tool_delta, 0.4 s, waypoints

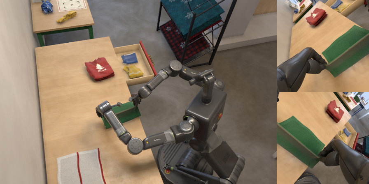R 70 1496 1062, 11 98 -17, -54 20 82, 0, tips 15 42 124, 25 49 125, 4 50 126, -13 47 121, -28 49 109. L -146 1495 954, 6 99 -15, 36 -16 -92, 0, tips 14 -43 124, 21 -52 126, 4 -51 126, -13 -47 122, -27 -48 109. Base. Camera 2383, 5 78 62, 100 -6 0

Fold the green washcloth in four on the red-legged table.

R496533512506500501500t502523490i495488495m501493497r500500500l500501500 L497467514493500500500t504477490i498514495m500508496r500499500l500499500 B500500500
